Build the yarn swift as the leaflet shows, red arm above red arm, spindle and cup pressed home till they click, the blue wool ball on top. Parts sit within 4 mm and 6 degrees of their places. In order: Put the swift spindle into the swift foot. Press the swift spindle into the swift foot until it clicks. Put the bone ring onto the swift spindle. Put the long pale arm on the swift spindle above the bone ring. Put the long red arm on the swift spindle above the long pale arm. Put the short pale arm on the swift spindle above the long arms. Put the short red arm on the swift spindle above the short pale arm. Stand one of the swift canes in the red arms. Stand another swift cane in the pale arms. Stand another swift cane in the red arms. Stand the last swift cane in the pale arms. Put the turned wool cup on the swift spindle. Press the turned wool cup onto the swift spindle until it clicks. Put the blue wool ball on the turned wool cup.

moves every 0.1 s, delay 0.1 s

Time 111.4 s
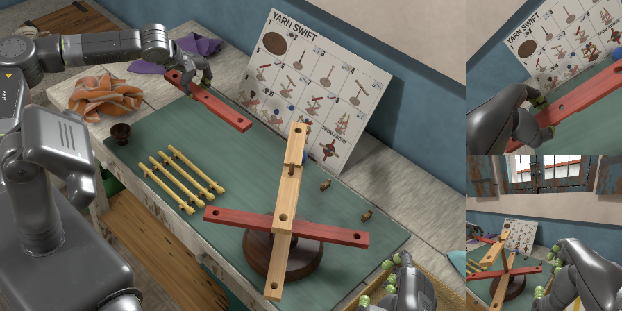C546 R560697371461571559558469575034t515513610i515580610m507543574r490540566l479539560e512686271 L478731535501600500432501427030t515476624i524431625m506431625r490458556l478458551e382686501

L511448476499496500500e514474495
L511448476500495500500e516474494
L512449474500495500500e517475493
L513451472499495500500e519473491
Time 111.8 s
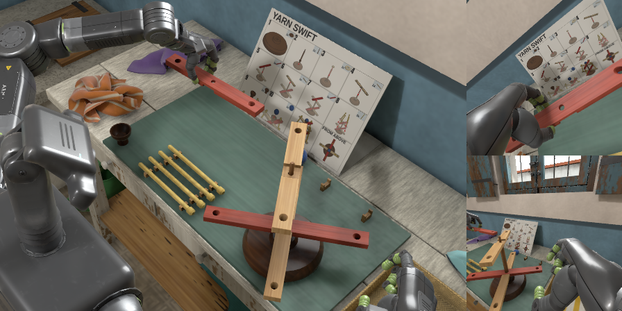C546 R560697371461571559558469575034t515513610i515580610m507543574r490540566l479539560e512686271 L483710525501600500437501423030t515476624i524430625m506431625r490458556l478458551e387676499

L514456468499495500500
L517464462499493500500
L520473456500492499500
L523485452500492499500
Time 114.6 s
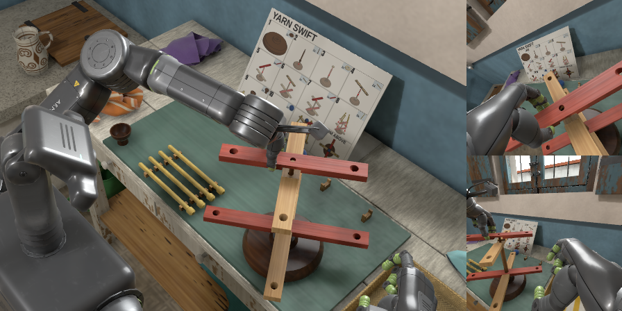C546 R560697371461571559558469575034t515513610i515580610m507543574r490540566l479539560e512686271 L523699443506600501483502401030t514476624i524431625m506431625r490457556l478459551e447652458

L498511500
L498510500t503473492i498513496m499515494
L499509501
L499509501e505510504
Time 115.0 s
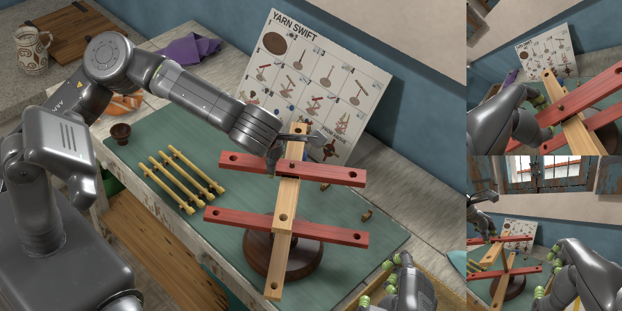C546 R560697371461571559558469575034t515513610i515580610m507543574r490540566l479539560e512686271 L523704443506600501483502401030t514476624i523431625m506431625r490457556l478459551e448654459

L499508501e506512505
Le505509503
hold
hold
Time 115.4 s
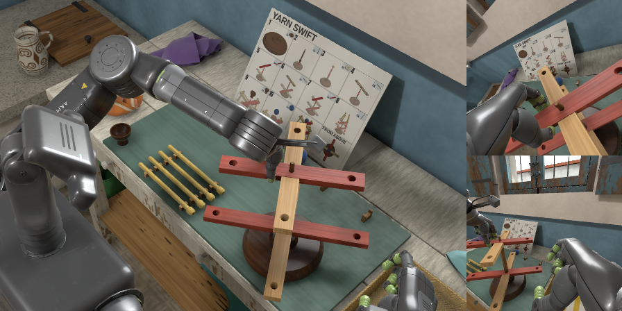C546 R560697371461571559558469575034t515513610i515580610m507543574r490540566l479539560e512685271 L523707443506600501483502401030t514476624i523431625m506431625r490457556l478459551e450658461

hold
hold
L498499501
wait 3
Lt501486497i500506499m500507498
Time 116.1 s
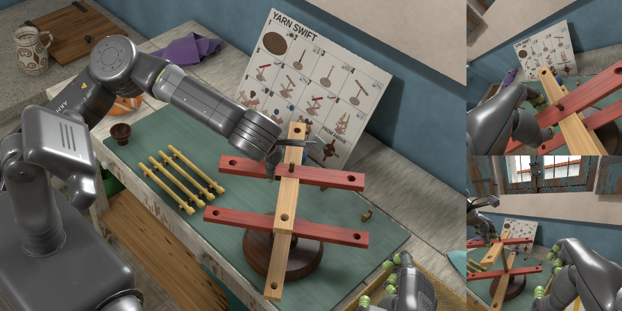C546 R560697371461571559558469575034t515513610i515580610m507543574r490540566l479539560e512685271 L523707443506600501483502401030t514476624i523431625m506431625r490457556l478459551e449658461

Lt500501500i500501500m500501500
Li500499500m500499500
Lt500501500i500498500m500498500
Lt500501500i500497500m500498500
Lt500502500i500497500m500497500
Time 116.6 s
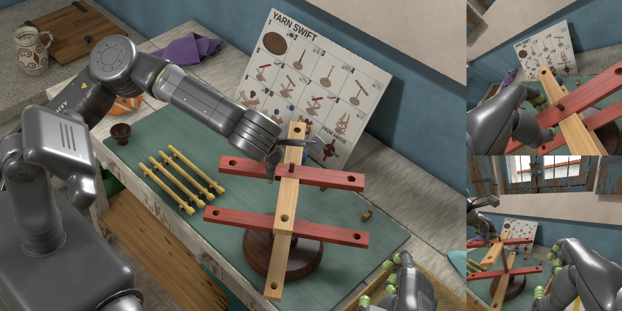C546 R560697371461571559558469575034t515513610i515580610m507543574r490540566l479539560e512685271 L523707443506600501483502401035t514479625i523429625m506430625r490457556l478459551e449658461

Lt500507500i500494500m500494500r500502503l500501503
Lt500505500r500503504
Lr500502506l501502506
Lt501500500
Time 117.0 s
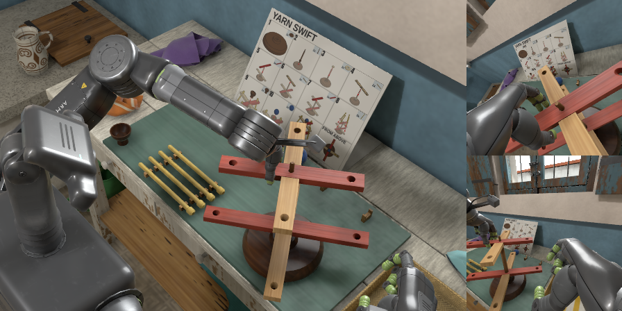C546 R560697371461571559558469575034t515513610i515580610m507543574r490540566l479539560e512685271 L523707443506600501483502401045t514484625i523424625m506424625r490459558l478459553e449658461

Ll500500503
Lr500500502l500500502
Lr500500502
Lr500500502l501500502
Lr500500502
L498497500r500500502
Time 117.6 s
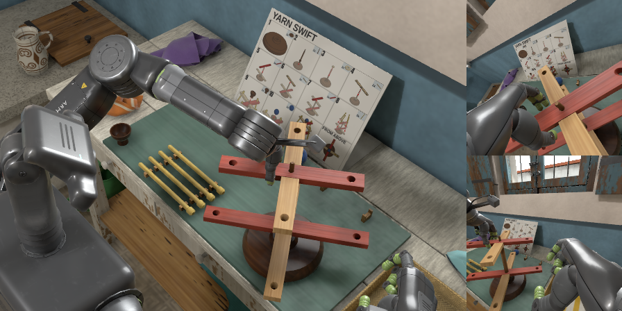C546 R560697371461571559558469575034t515513610i515580610m507543574r490540566l479539560e512685271 L523707443506600501483502401046t515484625i524423625m506423625r490459564l479461559e449658461

L494486501l500500501
L487475505
L476473515e475477507
L466478525e465476516
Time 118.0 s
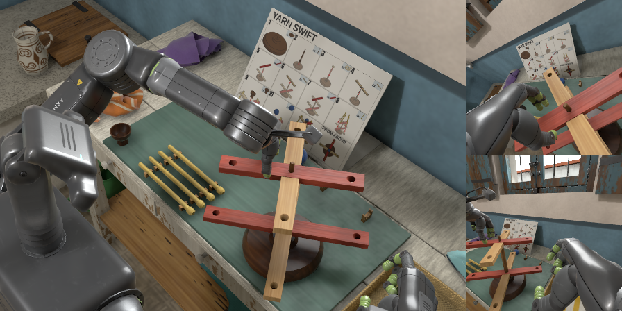C546 R560697371461571559558469575034t515513610i515580610m507543574r490540566l479539560e512685271 L520701444506600501483502401046t515484625i524423625m506423625r490459566l479461560e447656462

L458483533e459483525
L459488534e461493529
L473493523
L489497509
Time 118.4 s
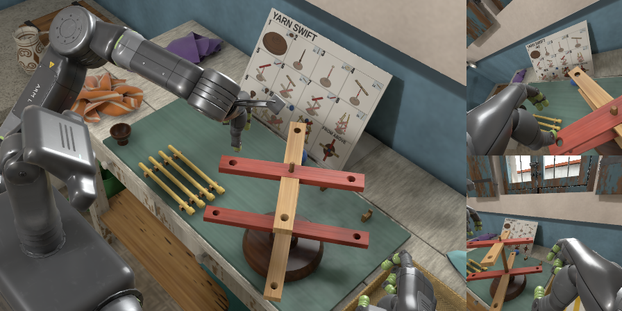C546 R560697371461571559558469575034t515513610i515580610m507543574r490540566l479539560e512686271 L504695456507600501483502401046t515484625i523423625m506423625r490459566l479461560e431649471

hold
hold
hold
L498499502i500498500
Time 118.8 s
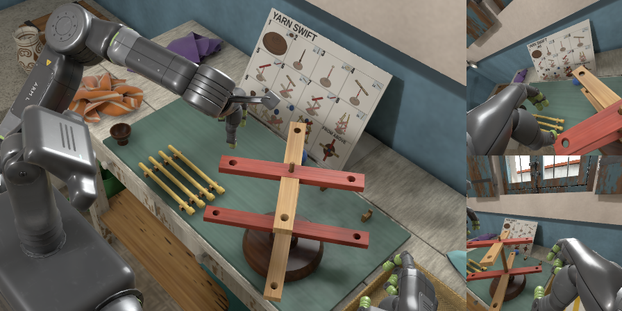C546 R560697371461571559558469575034t515513610i515580610m507543574r490540566l479539560e512686271 L504695456506600501483502401046t515484625i523423625m506423625r490459566l479461560e429649473

Lt500506501i499491502m500510495
Lt500517501i496481501m499525480
Lt500524499i493477499m500532460
Lt500522497i494481496m500521461
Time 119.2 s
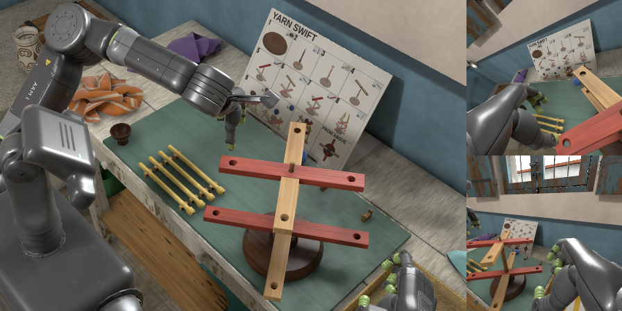C546 R560697371461571559558469575034t515513610i515580610m507543574r490540566l479539560e512686271 L503695457506600501483502401055t515495626i521409627m505441613r490459566l479461560e429649473

Li495490497m501509473
Lm501501488
Lm501501494
Lm500500496
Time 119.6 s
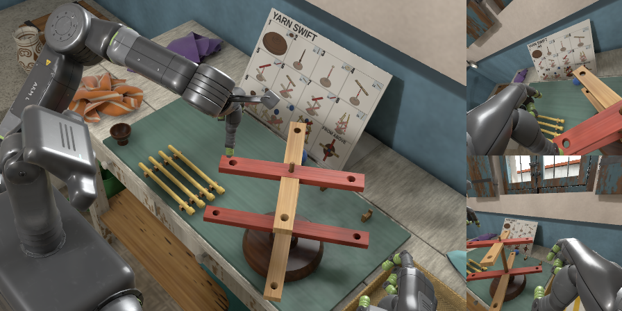C546 R560697371461571559558469575034t515513610i515580610m507543574r490540566l479539560e512686271 L503695457506600501483502401072t515512623i515394624m506456577r490459566l479461560e429649473

hold
hold
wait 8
L488498505501507502500t500494502i500507502e485492502
L477497509502515504500t500487502i500512502e471489508
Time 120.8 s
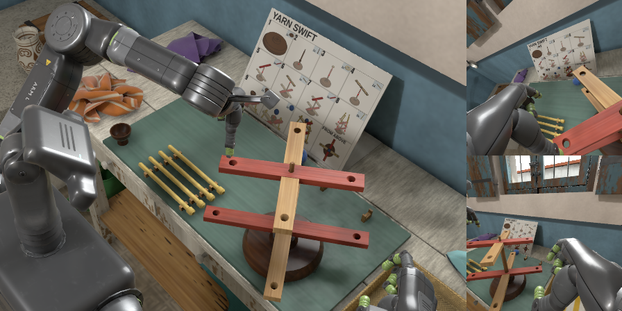C546 R560697371461571559558469575034t515513610i515580610m507543574r490540566l479539560e512686271 L503695457506600501482502402072t515512623i515394624m506456574r490459566l479461560e429649473

L469497511502519505500t500483501i500516501e465494514
L468497510502520506500i500512500
L470498510502520506500t500491500i500510500
L472500510502519506500t500489500i500512500
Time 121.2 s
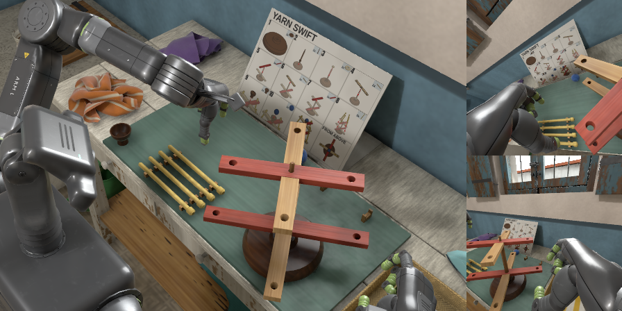C546 R560697371461571559558469575034t515513610i515580610m507543574r490540566l479539560e512686271 L491694461499600504457503410046t515495624i515412625m506456574r490459566l479461560e416647478

L472512510502518506500t500486500i500512500
L473526509502517505500i500511500
L479541508501514504500t500491500i500512500
L486551506500509503500t500492500i500512500
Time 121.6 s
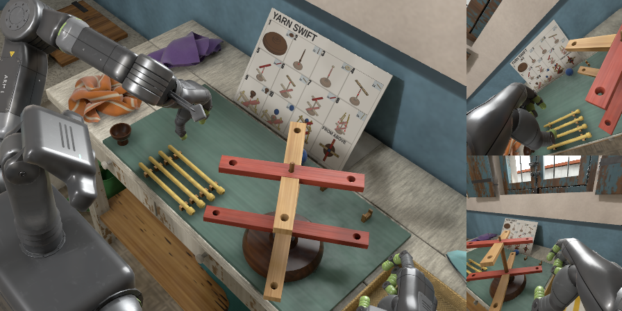C546 R560697371461571559558469575034t515513610i515580610m507543574r490540566l479539560e512686271 L480701464493599508436502423026t515482624i515425626m506456574r490459566l479461560e403652486

L492556503500505502500t500491500i500506500
L495559502500503501500t500499499i500504499
L496558501500502500500t501490498i502513497m500500498r500500498l500500498
L496557502500502500500t500497500i500502500m501500500r500501500l500501500
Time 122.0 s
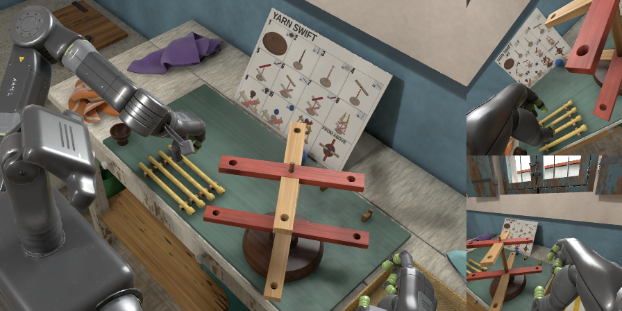C546 R560697371461571559558469575034t515513610i515580610m507543574r490540566l479539560e512686271 L477723465491599509430500428014t515475624i515435625m506457574r490459566l479461560e403663493

L495558502500502500500t500494499i500505499m500500499r500500499l500500499e511527509
L495558502500502500500t501485496i502512496m500500498r500500498l501500498e511527508
L496557502501503501500t499501501i499496501m500500501r500500501l501500500
L496555501t500504502
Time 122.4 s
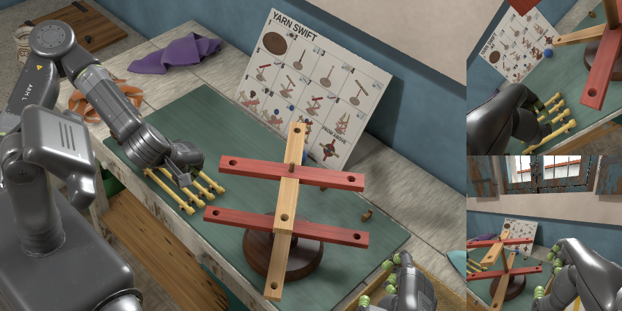C546 R560697371461571559558469575034t515513610i515580610m507543574r490540566l479539560e512686271 L475747466491599509428500430000t516463622i517447623m506456572r490460564l479461558e407674497

L497534501m500500502l500500502
L498513501
L499500501t500501500i500499500
hold
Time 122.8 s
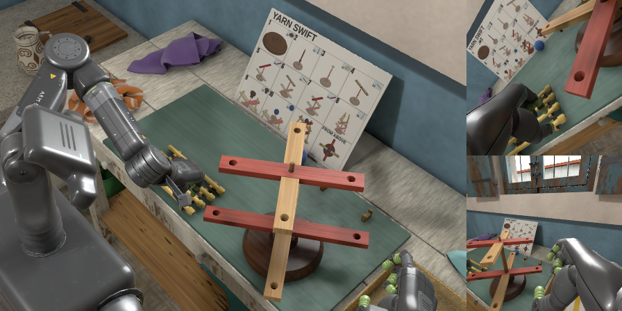C546 R560697371461571559558469575034t515513610i515580610m507543574r490540566l479539560e512686271 L475759466490599510427500431009t515470625i515436626m506456574r490460566l479461560e410683499

hold
L499509502
L498518503
L497519502e502511502
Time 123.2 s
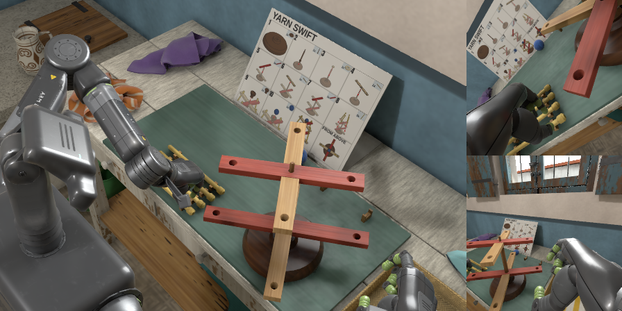C546 R560697371461571559558469575034t515513610i515580610m507543574r490540566l479539560e512686271 L475761466490599510427500431009t515470624i515436625m506456574r490460566l479461560e410684499

L498513502e502506501
L499510502e503503500
L499510501500501500500e500506502
L498509501e500506501
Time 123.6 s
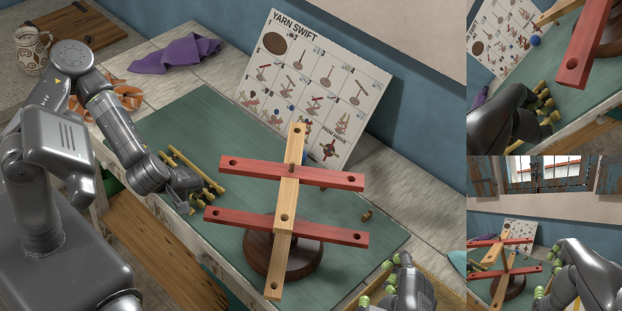C546 R560697371461571559558469575034t515513610i515580610m507543574r490540566l479539560e512686271 L474767467490599510427500432009t515470624i515436625m506456574r490460566l479461560e411688499

L498509501
hold
L499502501
hold
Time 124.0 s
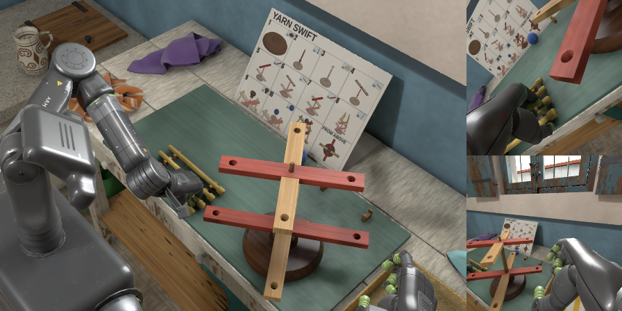C546 R560697371461571559558469575034t515513610i515580610m507543574r490540566l479539560e512686271 L474770467490599510427500432009t515470624i515436625m506456574r490460566l479461560e411690499

Lt500495500i501505500
hold
Lt500495500i501505500
Lt500495500i500505500
Lt500495500
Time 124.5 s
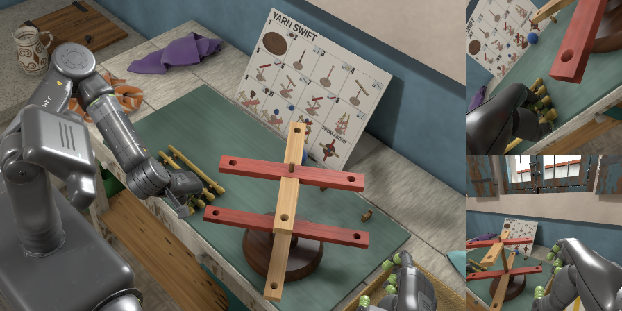C546 R560697371461571559558469575034t515513610i515580610m507543574r490540566l479539560e512686271 L474770467490599510427500432003t515466625i516440626m506456574r490460566l479461560e411690500

Lt500497499i500504499
Lt500492497i501509496m500500498r500499498l500500498
Lt501487495i502514494m500500497r500500497
Lt501486495m500500497l501500497
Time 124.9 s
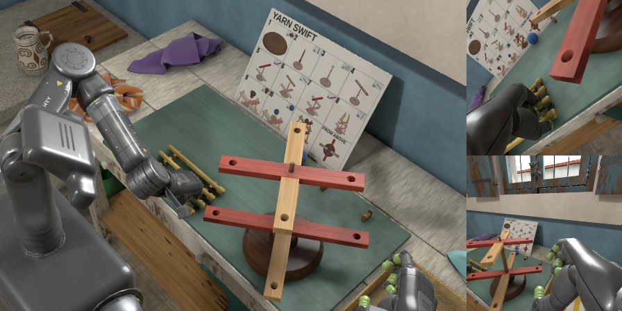C546 R560697371461571559558469575034t515513610i515580610m507543574r490540566l479539560e512686271 L474770467490599510427500432001t515465625i516442626m506456574r490460566l479461559e411690499

Lt501485495i502514495m500500497r500500497
Lm500500497r500500497l501499497
Lm500500497r500500497
Lm500500497r500500497l500500498
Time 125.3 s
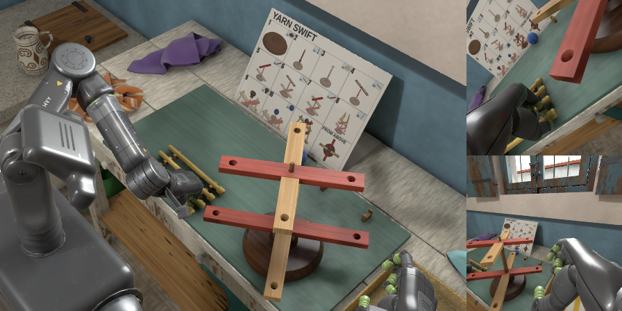C546 R560697371461571559558469575034t515513610i515580610m507543574r490540566l479539560e512686271 L474770467490599510427500432000t515464624i516443625m506456570r490460562l479460556e411690500

L499498501499500499500m500500497r500500497l500500498
L498491502497500497500
L497482504494500494500m500500497r500499497l500499498
L495472506490500491500
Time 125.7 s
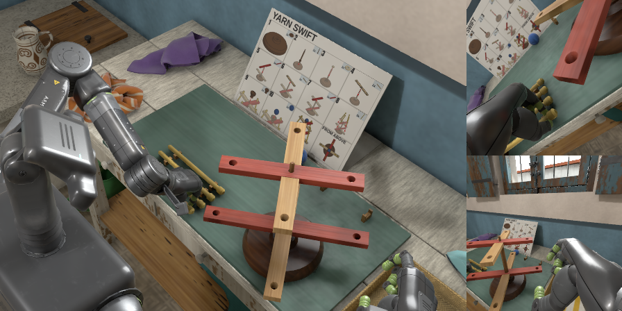C546 R560697371461571559558469575034t515513610i515580610m507543574r490540566l479539560e512686271 L473768467493599508427500432000t515464624i516443625m507456567r491460559l479460553e409690500

L493465507487500488500e443489505
L492460508486500487500m500499498r499499499l500499499e438490501
L492457508485500487500e439494497
Re500501500 L495452506486500488500e447493493
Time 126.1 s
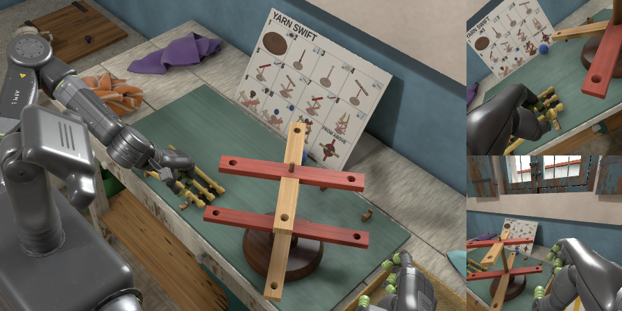C546 R560697371461571559558469575034t515513610i515580610m507543574r490540566l479539560e512686271 L472754469509599491427500432000t515464624i516443625m507455564r490459557l478459552e389686501

L498448503487500490500m500500499r500498499
L502444502488500492500
L503443501488500494500
L503443500489501494500
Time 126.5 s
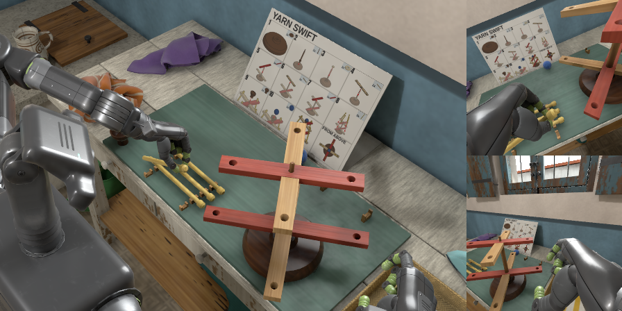C546 R560697371461571559558469575034t515513610i515580610m507543574r490540566l479539560e512686271 L472733470523594473427498432000t515464624i516443625m507455563r490457556l478458551e371683498

L503445500489501494500e487490494
L503445501489501494500e490488494
L503443501489500494500
L503443500489500494500
